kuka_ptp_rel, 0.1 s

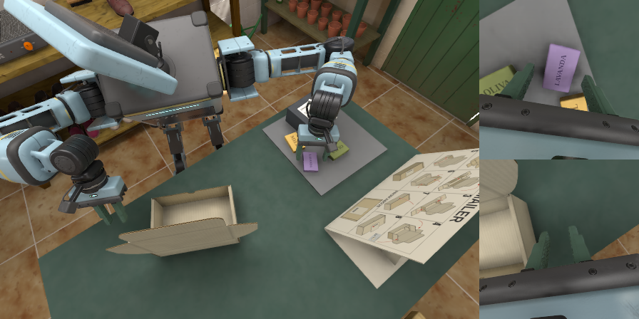R joints 152 47 -96 123 -91 87 -100, 494 -186 120, 43 -2 -90, -6 -100 0, 31. L joints 144 90 -95 127 -85 92 -159, 401 413 40, 18 -5 -98, -28 -96 0, 75. Torso joints 296. Base. Camera 748 141 734, -49 5 -87, 21 98 -7

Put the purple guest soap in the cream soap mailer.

R: PTP_REL {A1 0.00, A2 -0.05, A3 0.00, A4 -0.03, A5 0.00, A6 0.01, A7 0.01}
L: PTP_REL {A1 -0.74, A2 0.10, A3 -0.43, A4 0.07, A5 -0.71, A6 -0.92, A7 -0.08}
